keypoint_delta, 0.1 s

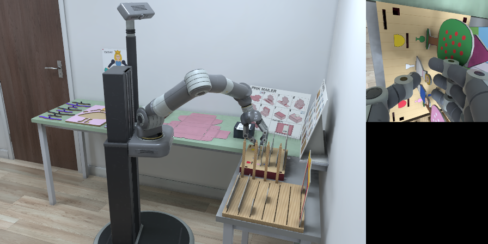R 412 732 1701, 37 92 -13, 87 -39 -30, 20, tips 0 -23 176, 30 11 176, 0 21 178, -30 19 178. Base. Camera 858, 0 35 94, 100 0 0

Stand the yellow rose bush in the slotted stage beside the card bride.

R500477494504499499496502502t500501500i500511503m500498500r500500500 B500500500
